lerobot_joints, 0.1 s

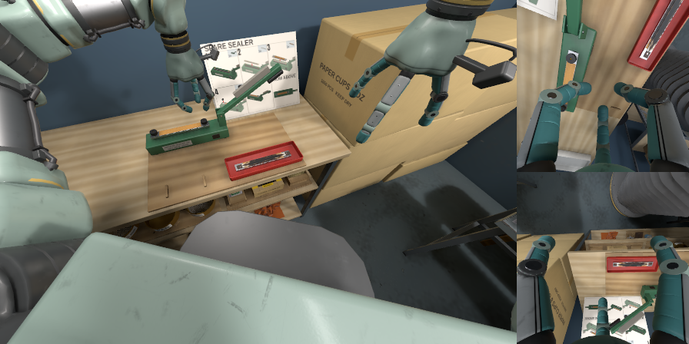R joints 114 36 -80 106 -115 136 114, 423 -160 329, 0 0 -100, 0 100 0, 142, tips 0 -82 147, 71 41 147, -71 41 147. L joints 111 48 -101 93 -114 115 -92, 517 295 224, 0 0 -100, -15 -99 0, 39, tips 0 27 146, 24 -14 146, -24 -13 146. Torso joints 361. Base. Camera 96 15 544, 55 12 -83, 21 -98 0
{"right_j1.pos": 113.6, "right_j2.pos": 36.0, "right_j3.pos": -80.1, "right_j4.pos": 105.8, "right_j5.pos": -115.2, "right_j6.pos": 135.7, "right_j7.pos": 114.4, "right_grip.pos": 100, "right_thumb_x.pos": 0.0, "right_thumb_y.pos": -81.8, "right_thumb_z.pos": 146.7, "right_index_x.pos": 70.7, "right_index_y.pos": 40.8, "right_index_z.pos": 146.7, "right_middle_x.pos": -70.7, "right_middle_y.pos": 40.8, "right_middle_z.pos": 146.7, "left_j1.pos": 111.1, "left_j2.pos": 47.6, "left_j3.pos": -101.3, "left_j4.pos": 92.7, "left_j5.pos": -114.0, "left_j6.pos": 114.9, "left_j7.pos": -92.4, "left_grip.pos": 28, "left_thumb_x.pos": 0.0, "left_thumb_y.pos": 27.5, "left_thumb_z.pos": 146.3, "left_index_x.pos": 24.1, "left_index_y.pos": -14.0, "left_index_z.pos": 146.0, "left_middle_x.pos": -23.8, "left_middle_y.pos": -13.4, "left_middle_z.pos": 146.1, "t1.pos": 361.2, "forward.pos": 0.0, "left.pos": 0.0, "turn_left.pos": 0.0}

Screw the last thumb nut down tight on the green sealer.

{"done": true}
